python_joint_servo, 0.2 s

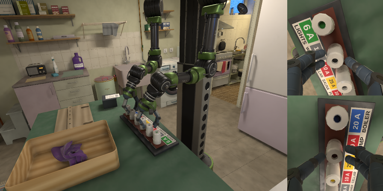R joints -30 -2 98 -21 -62 -146, 470 -32 99, -1 0 -100, -100 -1 1, 38, tips 0 -28 145, 12 27 146, -12 27 146. L joints -2 -3 99 21 -63 147, 501 170 98, -2 1 -100, 85 -53 -2, 38, tips 0 28 145, 12 -27 147, -12 -27 147. Torso joints 817. Base. Camera 902 686 529, -55 -74 -38, -78 62 -7
right.servo_j([-0.530, -0.029, 1.711, -0.362, -1.089, -2.555])
right.gripper.move(0.038)
right.move_thumb(0.000, -0.028, 0.145)
right.move_index(0.012, 0.027, 0.146)
right.move_middle(-0.012, 0.027, 0.146)
left.servo_j([-0.041, -0.051, 1.733, 0.359, -1.093, 2.559])
left.gripper.move(0.038)
left.move_thumb(0.000, 0.028, 0.145)
left.move_index(0.012, -0.027, 0.147)
left.move_middle(-0.012, -0.027, 0.147)
torso.move(0.817)
base.move(0.000, 0.000, 0.000)

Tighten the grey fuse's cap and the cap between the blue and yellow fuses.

right.servo_j([-0.484, -0.050, 1.727, -0.170, -0.995, -2.866])
right.gripper.move(0.031)
right.move_thumb(0.000, -0.026, 0.145)
right.move_index(0.012, 0.023, 0.146)
right.move_middle(-0.012, 0.023, 0.146)
left.servo_j([-0.086, -0.073, 1.748, 0.172, -1.000, 2.866])
left.gripper.move(0.030)
left.move_thumb(0.000, 0.024, 0.146)
left.move_index(0.012, -0.022, 0.147)
left.move_middle(-0.012, -0.023, 0.147)
